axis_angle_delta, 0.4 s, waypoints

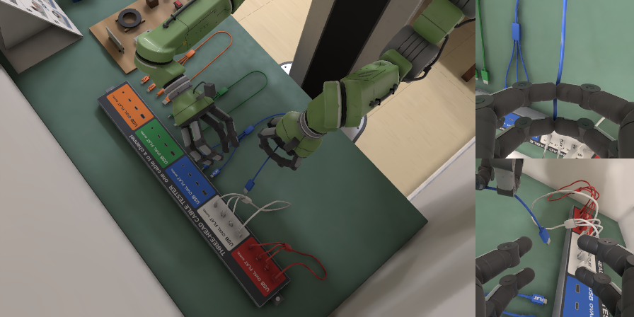R 539 -14 110, 21 90 -39, 90 -3 43, 43, tips 18 -29 147, 18 30 147, -18 29 146, -18 -30 147. L 461 76 107, 16 -28 -95, 4 96 -28, 0, tips 18 7 132, 18 -5 132, -18 -7 132, -18 7 132. Base. Camera 829 185 980, -32 -17 -93, -61 79 6

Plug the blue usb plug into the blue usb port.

right position: -0.7 3.3 -1.5; rotation: 0.57 -0.73 -0.37 9.7; gripper: 4.3; thumb: 0.0 0.0 0.0; index: 0.0 0.0 0.0; middle: 0.0 0.0 0.0; ring: 0.0 -0.1 0.0
left position: 0.0 0.0 0.0; thumb: 0.0 -1.4 -1.0; index: 0.0 2.2 -1.6; middle: 0.0 2.3 -1.7; ring: 0.0 -2.3 -1.7
base: 0.0 0.0 0.0
